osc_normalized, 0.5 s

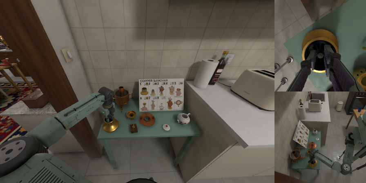R 670 272 88, 6 13 -99, 92 -40 1, 18. Base. Camera 244 10 647, 82 9 -57, 11 -99 0

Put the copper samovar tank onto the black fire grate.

[0.183, -0.056, 0.316, 0.063, -0.052, -0.139, 0.03, 0.000, 0.000, 0.000]
